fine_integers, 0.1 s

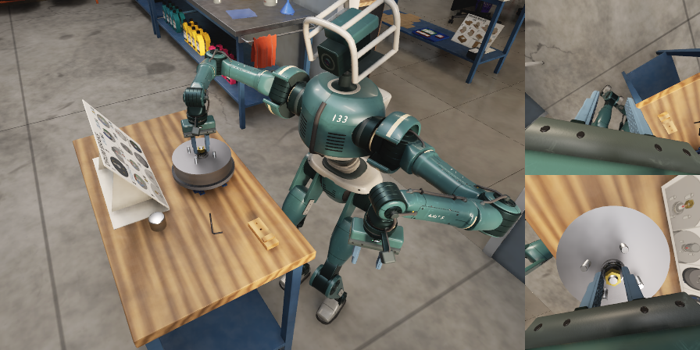R 349 -348 139, 0 0 -100, 89 -46 1, 33. L 384 359 206, 0 -1 -100, 50 -87 0, 46. Base. Camera 934 547 947, -53 -53 -67, -71 70 1
34851,-34821,13929,26804,16307,49,3303,38350,35901,20648,30304,8132,-77,4648,0,0,0

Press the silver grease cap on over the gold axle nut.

34763,-34887,13924,22351,22032,59,3303,38354,35906,20644,30304,8133,-78,4648,0,-7,-2
